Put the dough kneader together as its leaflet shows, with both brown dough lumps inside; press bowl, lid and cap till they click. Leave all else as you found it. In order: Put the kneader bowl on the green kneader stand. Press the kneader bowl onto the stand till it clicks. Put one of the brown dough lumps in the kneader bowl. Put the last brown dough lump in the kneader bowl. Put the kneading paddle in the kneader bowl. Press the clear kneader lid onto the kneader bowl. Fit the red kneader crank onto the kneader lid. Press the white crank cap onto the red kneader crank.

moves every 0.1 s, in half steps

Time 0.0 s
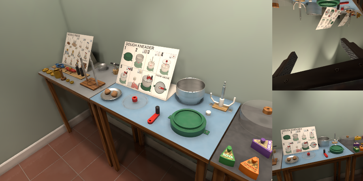C532 R585600313478507597408532477110e568516256

hold
B501502500
B505508500
B510517500
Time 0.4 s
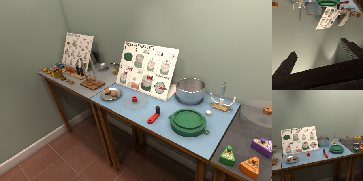C532 R583600314478507597408532477110e567516257

B514525500
B518533500
R498500502 B522539500
B526545500
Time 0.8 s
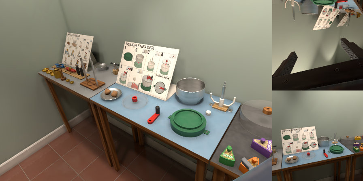C532 R571600327478507597408532477110e556516269

B529550500
B532555501
B533558501
B534560500
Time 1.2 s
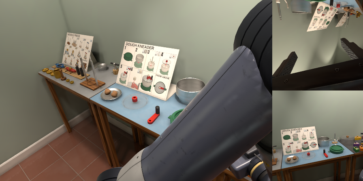C532 R552600348478507597408532477110e538516288

B534560500
B534559500
B533558500
B531554501
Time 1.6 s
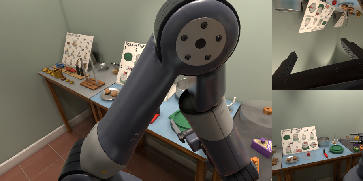C532 R532600369478507597408532477110e518516310

B529550501
B526546500
B522539500
B518532500
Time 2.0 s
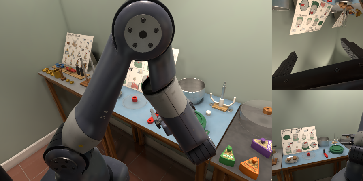C532 R517600385478507597408532477110e502516327

B514524500
B509515500
B505508500
hold
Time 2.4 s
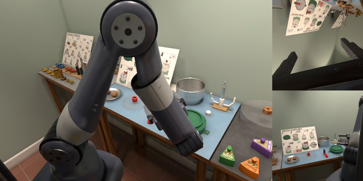C532 R512600390478507597408532477110e496516333

hold
R507502508495496492460
R517506521489492483460
R522508529483490477460
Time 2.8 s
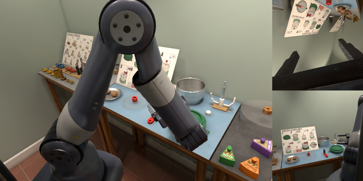C532 R515601393475514596412538471095e495515335

R524510534482488473460
R524510536482486471460
R526508534480486471460
R526508534480488471463
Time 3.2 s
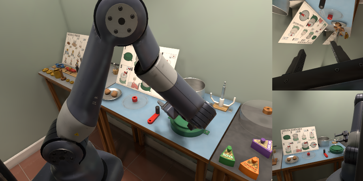C532 R521603400470534589426551456059e491513341

R526508534480488471500
R526508534480488471500
R528506534480488471500
R528506534480486471500
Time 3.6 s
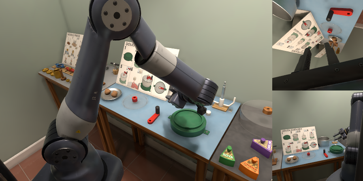C532 R527605408472553580443557442035e487511346

R526506534482486471500
R528506534482488471500
R528504532480488471500
R528504532480488471500
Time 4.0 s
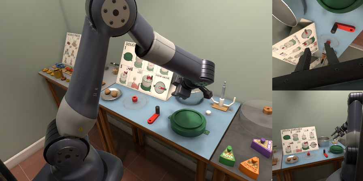C532 R533606416477570568462558428035e485511351

R528504534482488471500
R528504534480486471500
R528504532480486471500
R530504532482488471500
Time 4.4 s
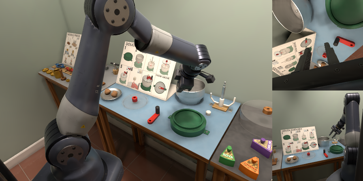C532 R539608423488583555483553417035e484511357

R530504532482488471500
R528506530480486471500
R528506530480486471500
R530506528482488471500
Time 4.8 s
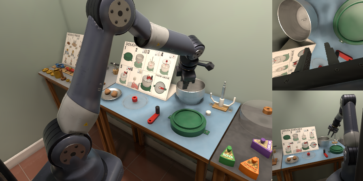C532 R546609430502591541502541409035e483513363

R530508526482488471500
R530510526480488471500
R529510524480486471500
R529512522482486471500
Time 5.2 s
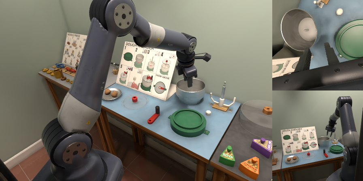C532 R552612436518594529520525405035e483516369

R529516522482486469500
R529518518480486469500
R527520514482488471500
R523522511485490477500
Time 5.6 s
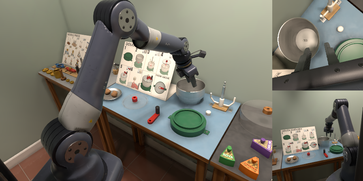C532 R558616440537591519533506406035e484519376

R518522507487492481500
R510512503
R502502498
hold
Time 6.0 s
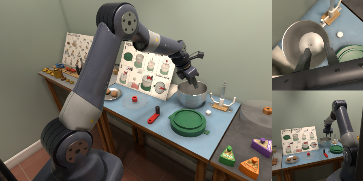C532 R560619441542590516535500406035e485522379

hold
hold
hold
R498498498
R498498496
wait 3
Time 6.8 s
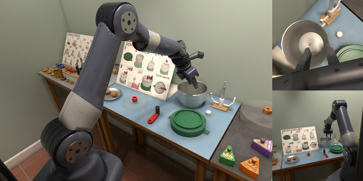C532 R560619440542590516535500406035e485521378

R503504490500502500497
R509512479500504500500
R518524471500506500500
R524536469500506500492
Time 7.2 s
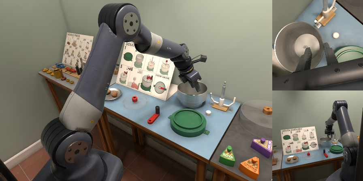C532 R562622437542590515533500405032e486522378

R523546481
R523550491
R520550501
R518548503
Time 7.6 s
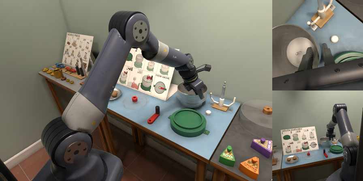C532 R567632434542590514531500405024e492528380

R514538503
R510526503500500500476
R506514500
hold
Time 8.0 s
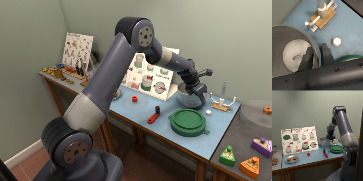C532 R570639435542590514531500405024e495533382

R500500498
hold
hold
hold
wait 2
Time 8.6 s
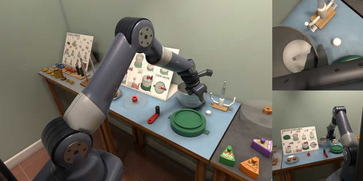C532 R570639435542590514531500405005e495533382

R498484498
R498464498
R496432494502496500500
R493412484502494500500
